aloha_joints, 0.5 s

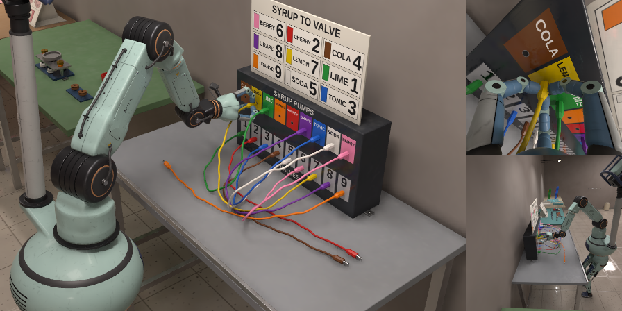R joints -22 36 113 27 -55 46, 656 173 204, 98 0 -21, 10 -87 49, 11, tips 0 -16 132, 12 8 132, -10 5 131. Torso joints 305. Base. Camera -477 -1204 1101, 52 68 -52, 79 -61 0
[-0.386, 0.631, 1.968, 0.479, -0.966, 0.810, 0.08, 0.000, -0.016, 0.132, 0.012, 0.008, 0.132, -0.010, 0.005, 0.131, 0.305, 0.000, 0.000, 0.000]

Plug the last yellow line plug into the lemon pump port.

[-0.378, 0.647, 1.932, 0.478, -0.943, 0.803, 0.00, 0.000, -0.007, 0.127, -0.002, -0.001, 0.122, 0.002, -0.001, 0.123, 0.305, 0.000, 0.000, 0.000]
